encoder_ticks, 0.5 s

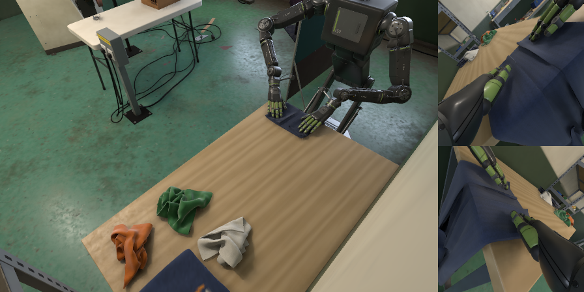R joints 63 41 -100 91 38 -18 36, 510 -94 772, 14 14 -98, 69 70 20, 30, tips 56 104 75, 27 144 97, 4 153 102, -18 144 99, -40 123 85. L joints 17 32 -43 106 7 -57 39, 485 134 776, 18 -3 -98, -96 22 -18, 30, tips 56 -104 74, 26 -144 97, 4 -154 102, -18 -145 98, -40 -123 85. Torso joints 437. Base. Camera 1535 577 1849, -42 -50 -76, -73 68 -5
2763,2515,916,3083,2478,1840,2452,30,56,104,75,27,144,97,4,153,102,-18,144,99,-40,123,85,2244,2409,1563,3254,2125,1399,2489,30,56,-104,74,26,-144,97,4,-154,102,-18,-145,98,-40,-123,85,437,0,0,2048

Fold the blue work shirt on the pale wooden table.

2779,2505,892,3073,2507,1831,2445,16,56,104,75,27,144,96,4,145,110,-18,147,94,-40,123,86,2241,2406,1561,3242,2120,1410,2490,30,56,-104,75,26,-144,97,4,-153,102,-18,-145,98,-40,-123,85,437,0,0,2048
